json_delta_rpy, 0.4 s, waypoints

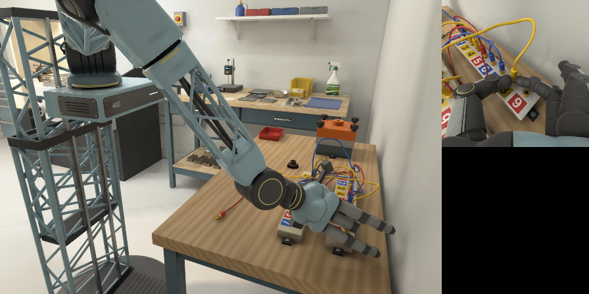R 836 -78 940, 69 56 -47, 63 -78 0, 4, tips 0 -18 159, 30 94 177, 0 10 162, -30 94 177. Base. Camera 752 -766 1350, -31 88 -35, 94 33 0

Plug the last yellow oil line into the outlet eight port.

{"arm": {"position": {"x": 0.6, "y": 0.5, "z": -1.2}, "rotation": {"roll": -0.5, "pitch": -0.5, "yaw": 0.0}, "grip": 0.00, "thumb": {"thumb_x": 0.0, "thumb_y": 17.0, "thumb_z": -11.5}, "index": {"index_x": 0.0, "index_y": 0.3, "index_z": -0.2}, "middle": {"middle_x": 0.0, "middle_y": -26.5, "middle_z": -20.0}, "ring": {"ring_x": 0.0, "ring_y": 0.4, "ring_z": -0.2}}}
